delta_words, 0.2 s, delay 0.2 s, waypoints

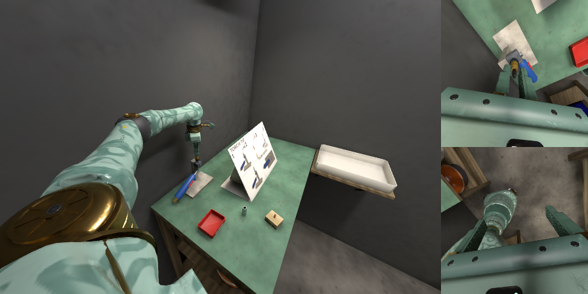R 386 268 -101, 0 100 0, 67 0 -74, 110. L -122 429 652, 0 100 0, 18 0 -98, 17. Base. Head 48 31. Camera 1505, 0 52 85, 100 0 0

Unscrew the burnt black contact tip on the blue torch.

R right 0 L right 0 tipaway 0 close 12 B500500500
